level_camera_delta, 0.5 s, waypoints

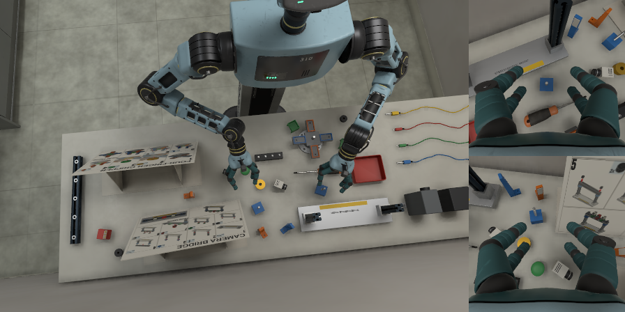R 47 1174 185, 18 71 -68, -97 0 -26, 59, tips 19 -38 131, 19 37 131, -19 38 131, -19 -37 131. L 378 1173 178, -20 77 -61, -95 0 31, 69, tips 18 43 131, 19 -43 131, -19 -43 131, -19 43 131. Base. Camera 1315, 1 97 24, 100 -1 0

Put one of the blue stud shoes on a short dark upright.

R500500500500500500499t500499500i500501500m500500500r500499500 L500560500500500500501i500500500m500499500r500500500
